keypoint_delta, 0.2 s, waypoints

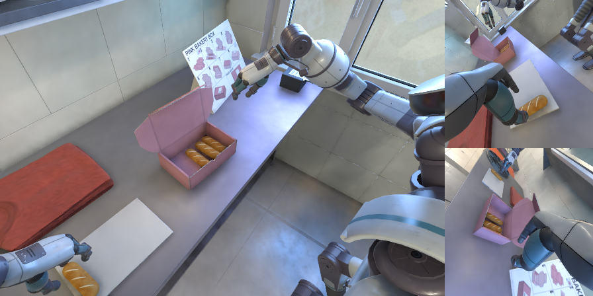R 99 536 772, -27 93 24, -86 -13 -49, 22, tips 22 29 153, 23 87 155, 8 54 93. L -336 645 187, -5 100 6, -59 2 -81, 36, tips 22 -19 153, 21 -96 154, 8 -54 93. Camera 738, 3 73 68, 100 -4 0

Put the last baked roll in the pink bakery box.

R499501500497499497504500501t500500500i499501500m500501501 L500507500502500503497500496t499499500i501501500m500500499
